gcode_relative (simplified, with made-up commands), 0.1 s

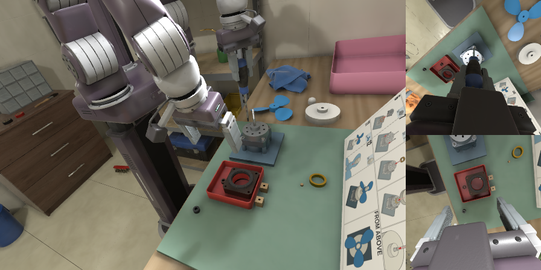R 380 -232 214, 3 26 -97, 99 -10 1, 94. L 370 7 259, 0 0 -100, 74 67 0, 29. Base. Camera 584 -545 497, -49 66 -57, 87 43 -24

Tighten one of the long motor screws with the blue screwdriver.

T2 G91 G1 X-0.6 Y0.2 Z-4.4 A0.0 B0.0 C0.0 S0.4
